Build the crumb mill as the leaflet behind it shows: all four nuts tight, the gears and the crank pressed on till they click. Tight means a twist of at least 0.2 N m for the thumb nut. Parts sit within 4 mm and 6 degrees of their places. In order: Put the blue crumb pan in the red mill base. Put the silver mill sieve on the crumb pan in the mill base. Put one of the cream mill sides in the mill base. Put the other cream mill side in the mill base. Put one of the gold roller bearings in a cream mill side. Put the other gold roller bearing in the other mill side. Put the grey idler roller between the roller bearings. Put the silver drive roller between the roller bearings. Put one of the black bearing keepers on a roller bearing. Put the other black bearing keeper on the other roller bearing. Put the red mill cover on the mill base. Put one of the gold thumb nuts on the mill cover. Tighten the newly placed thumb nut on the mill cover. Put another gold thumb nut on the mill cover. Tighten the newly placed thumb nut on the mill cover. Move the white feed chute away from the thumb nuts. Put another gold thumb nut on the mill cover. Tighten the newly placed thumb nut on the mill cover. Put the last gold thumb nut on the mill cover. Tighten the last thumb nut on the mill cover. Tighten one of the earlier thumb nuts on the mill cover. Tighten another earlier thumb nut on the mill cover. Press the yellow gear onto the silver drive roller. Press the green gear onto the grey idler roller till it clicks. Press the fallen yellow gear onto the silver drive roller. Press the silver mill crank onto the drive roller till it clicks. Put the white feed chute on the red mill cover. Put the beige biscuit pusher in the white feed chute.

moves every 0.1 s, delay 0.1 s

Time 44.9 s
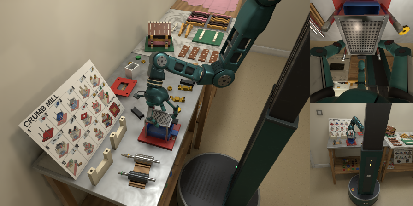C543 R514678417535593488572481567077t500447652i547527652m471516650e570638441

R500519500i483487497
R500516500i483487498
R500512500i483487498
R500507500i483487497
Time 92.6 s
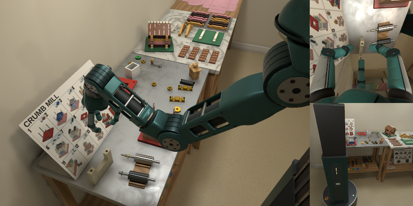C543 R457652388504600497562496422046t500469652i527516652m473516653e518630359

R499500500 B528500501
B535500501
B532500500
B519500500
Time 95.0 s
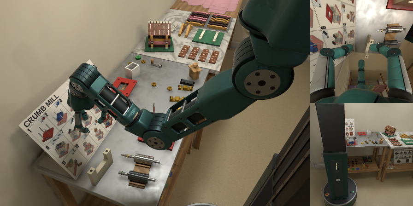C543 R447656384502600499574497433050t500467652i529517653m471517653e510635360

R512532471500489501500
R512534474500490501500
R510533477500491501500
R508530481500492501500
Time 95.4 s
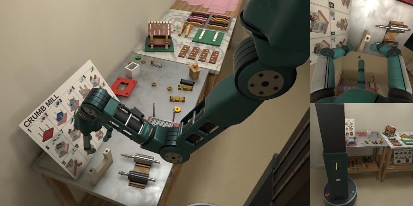C543 R452670373501600500584499445050t500467652i529517653m471517653e522642354

R506528484500492501500
R505525488500493501500
R504522491500495500500
R503517494500496500500
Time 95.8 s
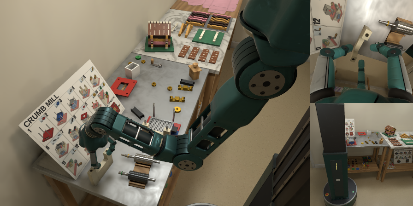C543 R454681368501600500588499453050t500467652i529517653m471517653e530646351

R501513497500496501500
R501507499
R500502500
hold
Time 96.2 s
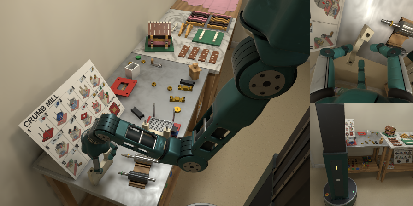C543 R454683367500600500590500456050t500467652i529517653m471517653e532646351

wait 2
R501508499
R501516499500499500500
R501519499
R501517500
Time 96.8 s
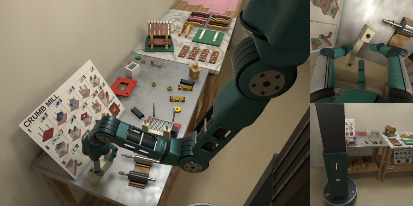C543 R454688367500600500590500456050t500467652i529517653m471517653e534647351

R500514500
R500510500
R500506500
hold
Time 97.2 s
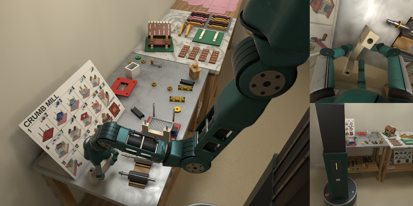C543 R454694367500600500590500456050t500467652i529517653m471517653e535647351

hold
Rt500502500i497499500m503498500
Rt500505500i496497500m505497500
hold
Rt500505500i496497500m505497500
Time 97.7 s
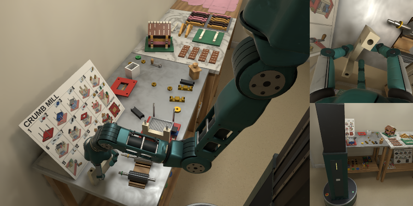C543 R454694367500600500590500456044t500470652i526515653m474515653e535647351

Rt500499500i496497500m505497500
Rt500499500i496497500m505497500
Ri496497500m505497500
Ri496497500m505497500
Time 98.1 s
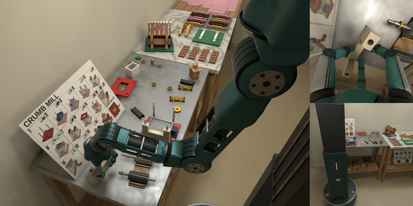C543 R454694367500600500590500456036t500470653i521512653m480512653e535647351

Ri495497500m505497500
Ri495497500m505497500
Ri495497500m505497500
Ri495497500m505497500
